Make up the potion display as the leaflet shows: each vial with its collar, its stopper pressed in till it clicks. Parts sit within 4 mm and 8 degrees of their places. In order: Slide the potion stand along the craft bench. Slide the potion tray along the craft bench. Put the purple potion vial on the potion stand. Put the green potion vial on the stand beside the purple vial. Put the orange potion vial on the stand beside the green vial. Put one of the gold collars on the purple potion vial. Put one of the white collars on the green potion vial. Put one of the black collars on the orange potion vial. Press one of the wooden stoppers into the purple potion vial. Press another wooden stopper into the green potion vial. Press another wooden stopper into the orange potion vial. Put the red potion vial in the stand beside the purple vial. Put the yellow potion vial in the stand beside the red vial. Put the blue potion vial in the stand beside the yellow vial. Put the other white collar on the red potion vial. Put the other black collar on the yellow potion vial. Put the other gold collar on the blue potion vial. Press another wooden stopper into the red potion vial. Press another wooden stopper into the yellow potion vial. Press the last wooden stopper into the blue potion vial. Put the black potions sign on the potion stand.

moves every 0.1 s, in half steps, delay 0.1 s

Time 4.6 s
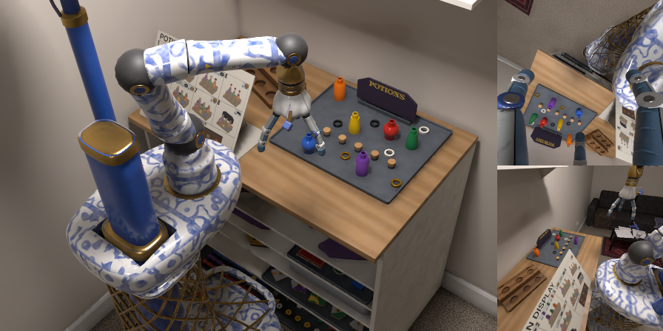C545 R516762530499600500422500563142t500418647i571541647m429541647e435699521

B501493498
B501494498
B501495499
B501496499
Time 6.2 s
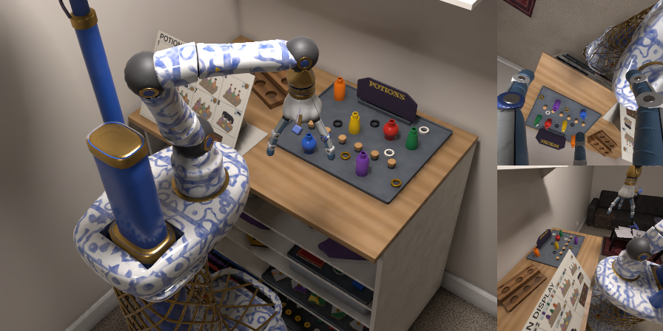C545 R521762526499600499423500564142t500418647i571541647m429541647e440699518

B501495499
B501495499
B501495498
B501495498
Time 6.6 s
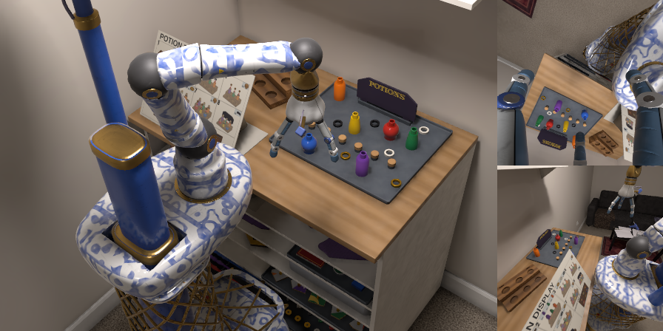C545 R523762525499600500423500564142t500418647i571541647m429541647e442699517

B501496499
B501497499
B500498499
hold
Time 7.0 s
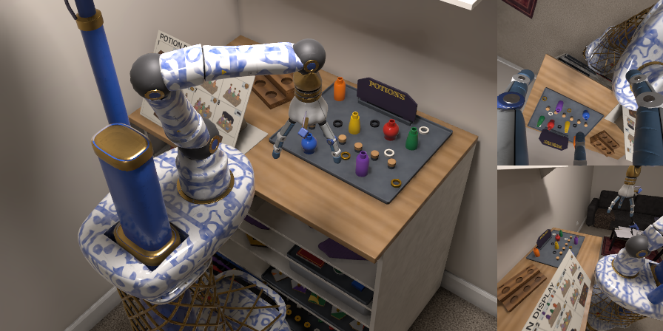C545 R524762524499600500423500564142t500418647i571541647m429541647e443699516

B500499500
hold
hold
hold
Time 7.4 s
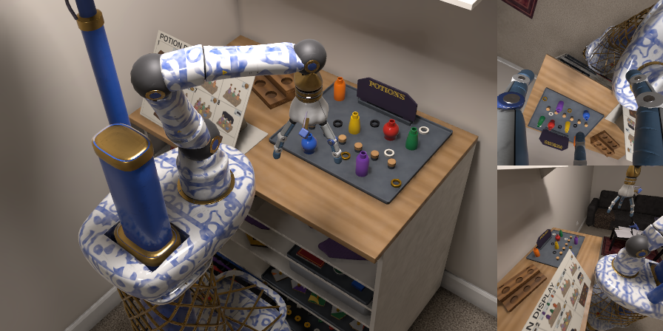C545 R525762523499600500423500564142t500418647i571541647m429541647e443699515

Rt500501500
Rt500502500
Rt500520506
Rt500521506
Rt500518504
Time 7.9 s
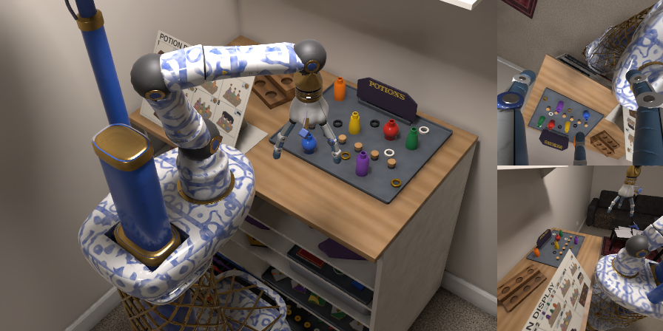C545 R524762523499600500423500564142t500423648i571541647m429541647e443699515

Rt500510501
Rt500506500
Rt500506500
Rt500506499
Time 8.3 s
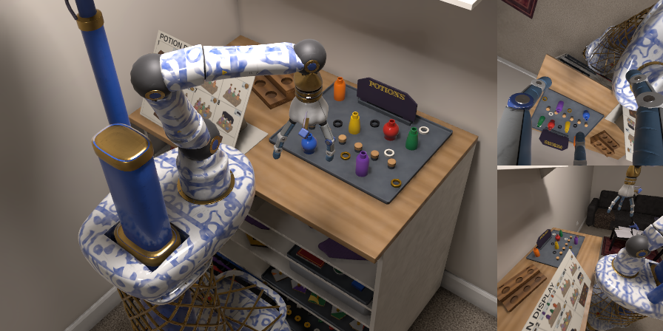C545 R524762523499600500423500564131t500443652i571541647m429541647e443699515

Rt500506499
Rt500506499
Rt500507499
Rt500506498
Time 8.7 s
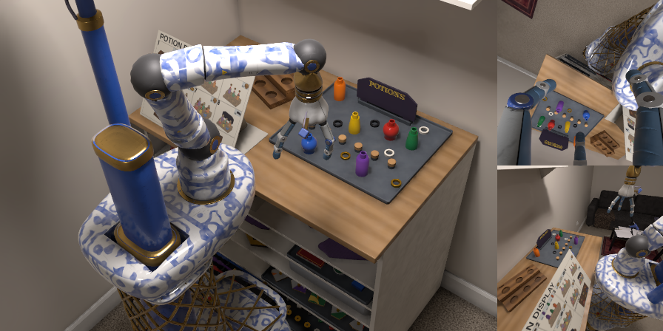C545 R524762523499600500423500564126t500451651i571541647m429541647e443699515

R499500504500502500500t500506498
R499508526500508500500t500506498
R499516553500516500500t500506498
R499524580500524500500t500506497
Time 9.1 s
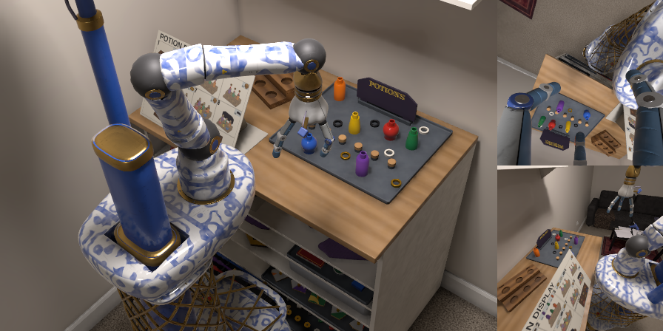C545 R524763526499600500425500566121t500459649i571541647m429541647e443699516

R499530598500528500500t500506497
R498532604501530498500
R498532606503532500500
R496532605503532500500
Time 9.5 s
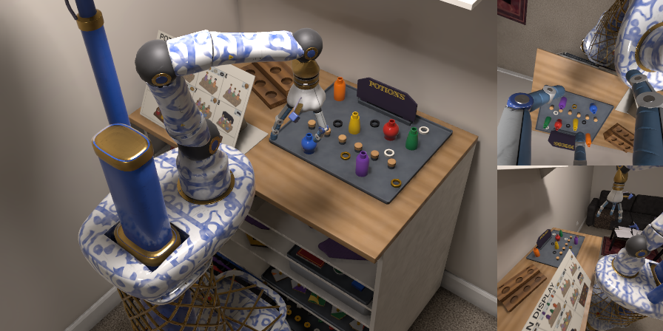C545 R524769545499600499440501580116t500466646i571541647m429541647e446696524

R498532606503532500500t500499500
R497532608503532500500
R496532605503532500500
R496534605503532500500
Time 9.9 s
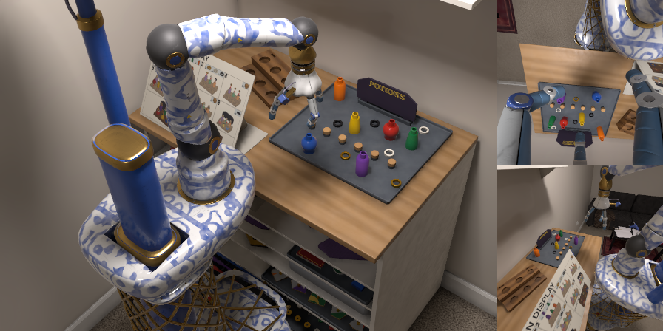C545 R523776567499600499460501592116t500466646i571541647m429541647e452693534

R495534607503532500500
R492534607503532500500
R491534606503532500500
R489534605503532500500
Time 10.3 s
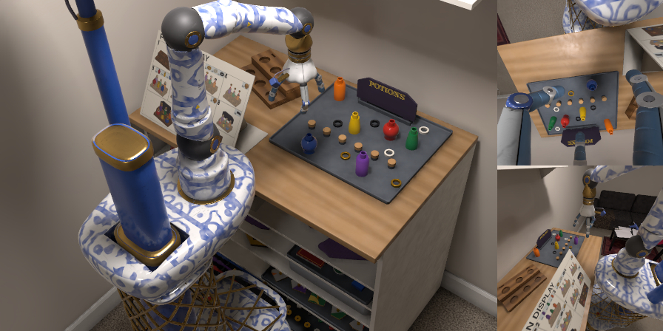C545 R522784589499600499484501599116t500466646i571541647m429541647e459692548

R486536606503532500500
R483536603503532500500
R481536602503532500500
R479538603503534500500
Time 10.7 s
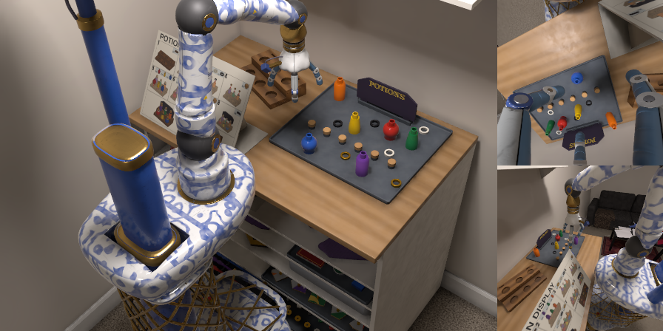C545 R519792611499600498508502600116t500466646i571541647m429541647e465693563

R477540601503532500500
R471542600503532500500
R467542599504532498500e498528575
R465542598503532500500e492532573
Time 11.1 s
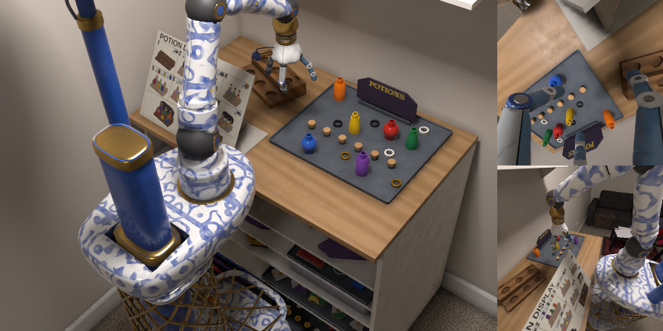C545 R514801633499600498532502595116t500466646i571541647m429541647e468698579

R462542595504532501500e491536572
R458544593503532500500e489538568
R454546590503532500500
R448546588503530500500
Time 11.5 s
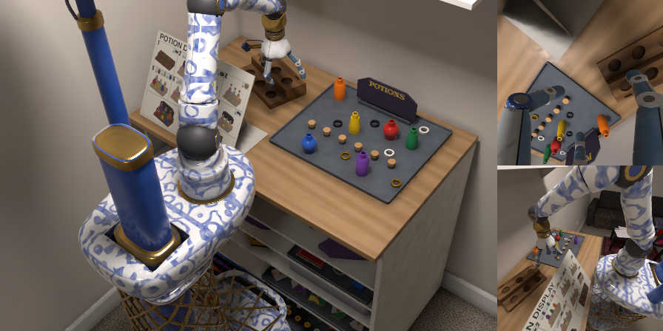C545 R506810652500600499554501584116t500466646i571541647m429541647e467706595

R445546584503530500500
R444548583503530500500
R444548583503530500500
R441548583503530500500
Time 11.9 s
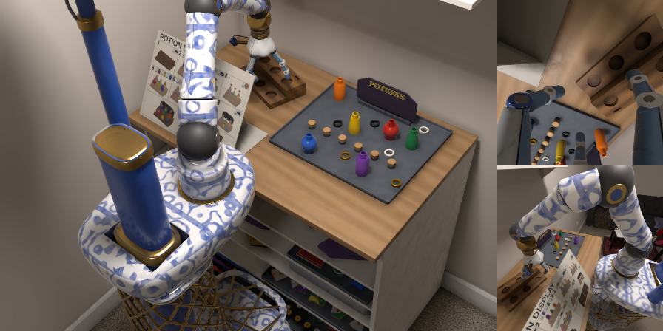C545 R495821670500600499571501570116t500466646i571541647m429541647e462716608

R443546580503528500500
R453538567503524500500
R464528551503518500500
R480514528503510500500
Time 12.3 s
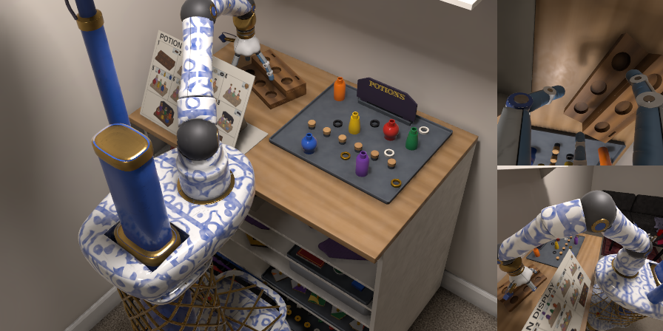C545 R484831686500600499584500554116t500466646i571541647m429541647e457729620

hold
hold
hold
hold
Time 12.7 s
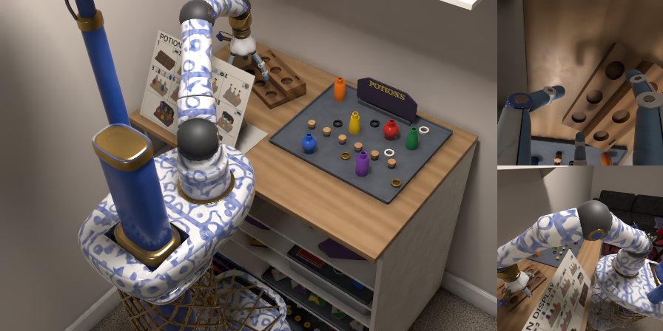C545 R481833690500600500587500550116t500466646i571541647m429541647e456732622

hold
R502498501
hold
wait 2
R504512498
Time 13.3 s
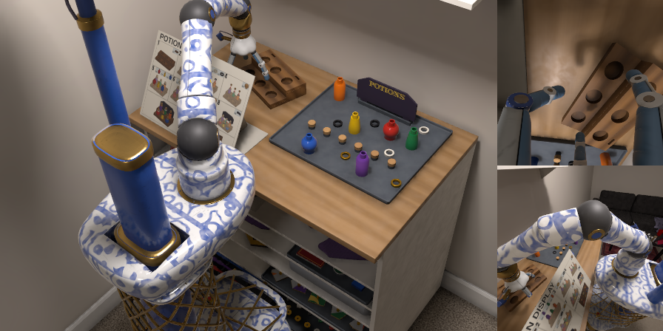C545 R482832690500600500587500550116t500466646i571541647m429541647e456732622

R506526495
R510540493
R513546492500500503500
R509546494
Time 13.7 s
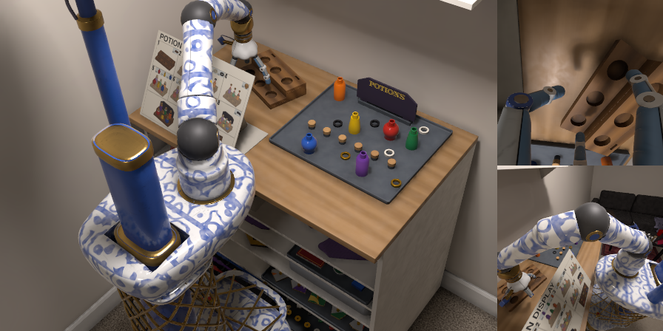C545 R483837689500600500587500550116t500466646i571541647m429541647e457734623

R505542496
R503536500
R501532498
R500518500
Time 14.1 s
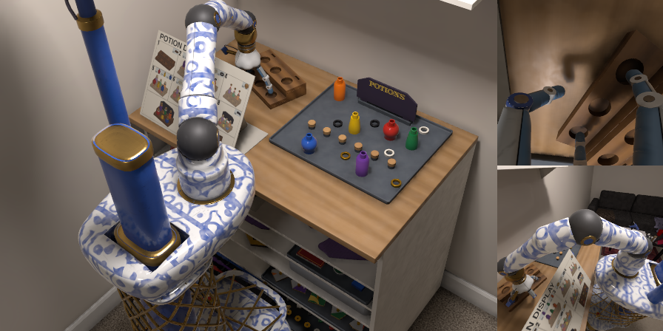C545 R484847688499600500587501550116t500466646i571541647m429541647e459738625

hold
hold
R501500498
hold
R497500490501498498500
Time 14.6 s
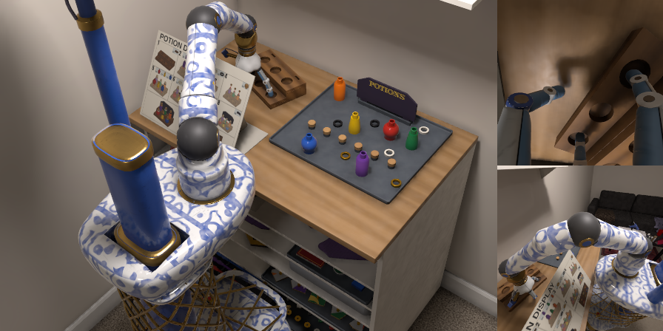C545 R484849688499600500587501550116t500466646i571541647m429541647e459739626

R493500483
R490500476e483484493
R491500471e484482491
R490500469e488478489
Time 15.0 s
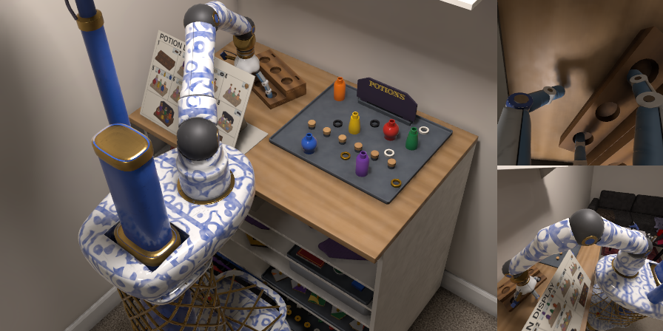C545 R483849685500600501586500551116t500466646i571541647m429541647e457737624

R490500466m499500500e492478487
R488500462i495496502m497498499e494478488
R487500464e495478487
R490500476i495497503
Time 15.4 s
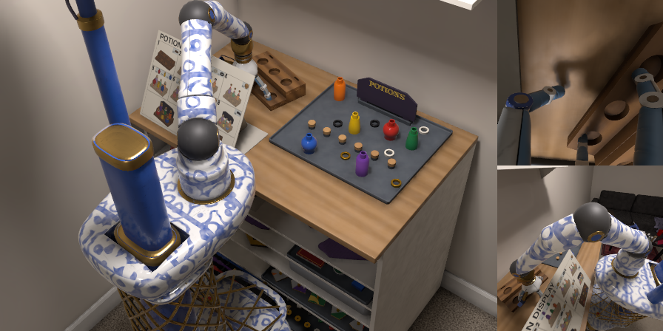C545 R481849679500600501586499552122t500466646i576544644m430547646e455732622

R495500489
Ri495499502
hold
R497500493
R495500489497504500500
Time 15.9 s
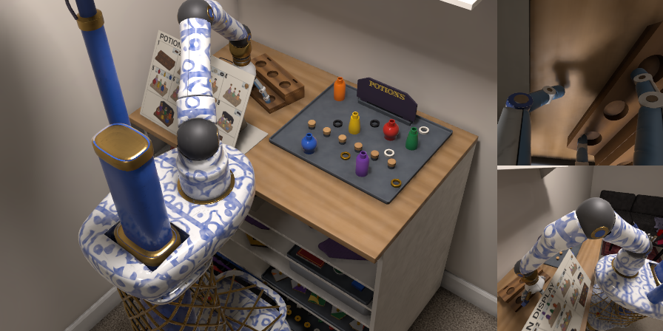C545 R480849676500600501586499552122t500465646i575543644m429546645e455730621

R493500485
R493500483497504500500
R493500483497506500500
R495500487
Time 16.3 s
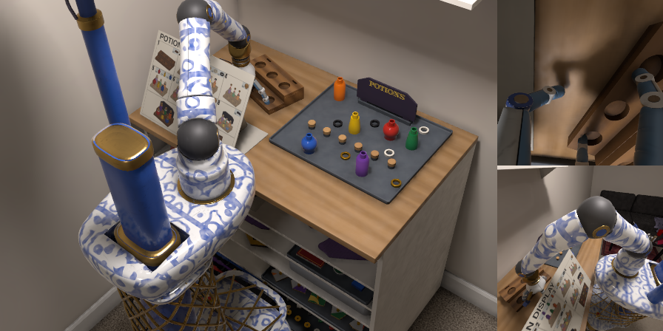C545 R479849675500600500586500551123t500465646i576544644m429547645e454729620

R497498493
R502490501
R504476508
R503456507
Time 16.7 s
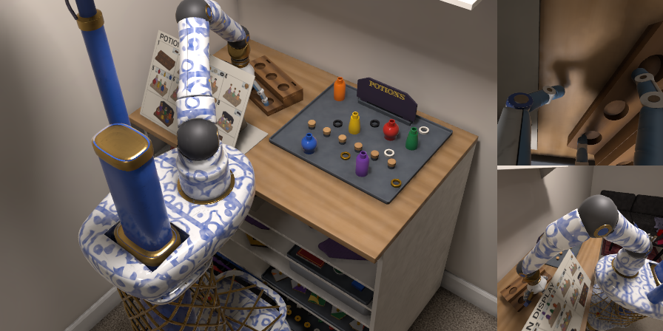C545 R479848674500600500586500550122t500465646i575543644m428546645e454729620

R500444503t500501500
R502448501
R500460500
R500478500
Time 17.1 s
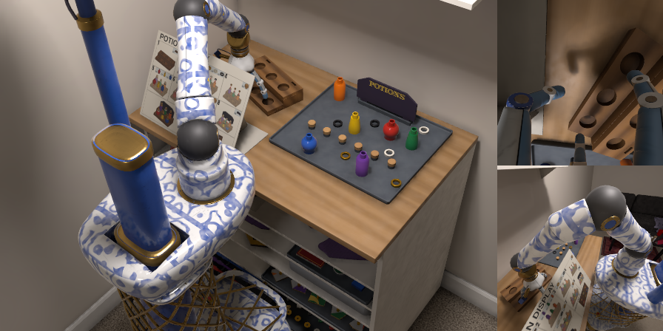C545 R479838675500600500587500549118t500466646i571542646m427542645e454724616

hold
hold
R511480488500498500500t500491501i494496501m507496501
R524460473t500469501i485490500m517491501
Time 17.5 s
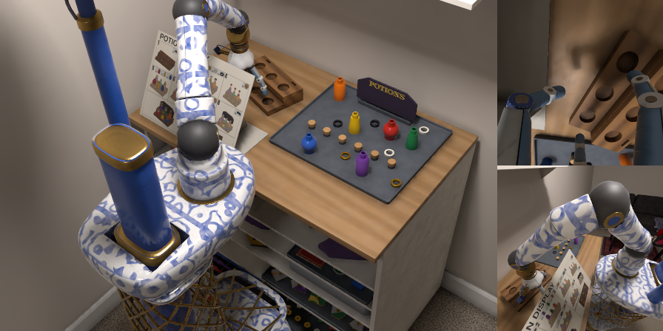C545 R479836675500600499587500549118t500466646i571542646m427542645e453723615

R546458452500494500500t500465501i491494500m511494501
R562468436500492500500t500470500i502500500m500501500
R572478426500492500500t500481500i512506500m489506500
R574486423498490499500t500487499m490506500
